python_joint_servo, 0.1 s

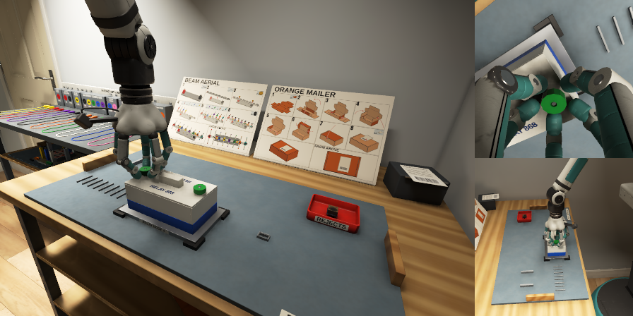R joints -6 37 107 0 36 13, 574 54 106, 0 0 -100, 99 -12 0, 32, tips 0 -24 146, 23 -8 147, 14 20 146, -14 20 147, -23 -7 146. Torso joints 796. Base. Camera 166 -254 338, 90 21 -38, 25 -97 5
arm.servo_j([-0.103, 0.645, 1.865, -0.002, 0.627, 0.224])
arm.gripper.move(0.032)
arm.move_thumb(0.000, -0.024, 0.146)
arm.move_index(0.023, -0.008, 0.147)
arm.move_middle(0.014, 0.020, 0.146)
arm.move_ring(-0.014, 0.020, 0.147)
arm.move_little(-0.023, -0.007, 0.146)
torso.move(0.796)
base.move(0.000, 0.000, 0.000)

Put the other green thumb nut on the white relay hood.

arm.servo_j([-0.101, 0.647, 1.861, -0.001, 0.630, -0.223])
arm.move_thumb(0.000, -0.023, 0.146)
arm.move_index(0.023, -0.007, 0.147)
arm.move_middle(0.014, 0.020, 0.147)
arm.move_little(-0.023, -0.008, 0.146)
